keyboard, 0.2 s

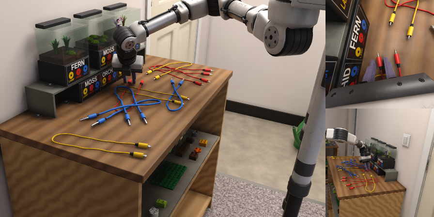R -105 507 1281, 4 86 50, 100 0 -8, 24. Camera 525, 2 44 90, 100 -5 0

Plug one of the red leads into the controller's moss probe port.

> f1 x24
